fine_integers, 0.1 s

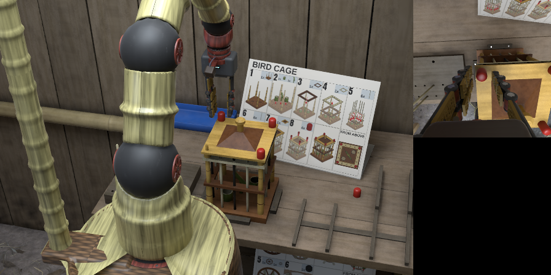R 623 -17 259, -1 0 -100, -7 -100 0, 37. Base. Camera -889 -359 1261, 79 20 -58, 22 -97 -4
62281,-1724,25864,31354,-1024,-97,3650,0,0,0

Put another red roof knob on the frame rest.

62277,-1718,24278,31347,-1019,-56,3652,9,2,0
